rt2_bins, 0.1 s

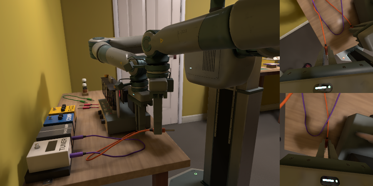R 460 10 31, 0 0 -100, -9 -100 0, 13. L 489 173 110, 0 0 -100, -54 -84 0, 12. Base. Camera 798 628 377, -46 -85 -26, -87 49 -3

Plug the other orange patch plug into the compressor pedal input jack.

0 135 127 146 128 128 104 255 133 126 139 129 129 151 254 128 128 128
